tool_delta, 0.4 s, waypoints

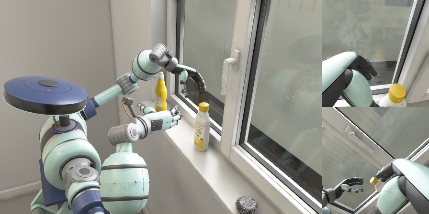R -8 452 828, -9 16 98, 99 13 7, 96, tips 15 -12 123, 21 106 124, 4 106 125, -13 107 122. L 141 523 1091, 29 81 -52, -87 0 -49, 71, tips 15 -4 124, 21 -90 126, 3 -90 125, -13 -91 122. Camera 1849, 0 48 88, 100 0 0

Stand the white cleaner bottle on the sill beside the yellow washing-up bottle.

R500500500500500500500 L492496553500500500501t500500500i500501500m500501500r501501500
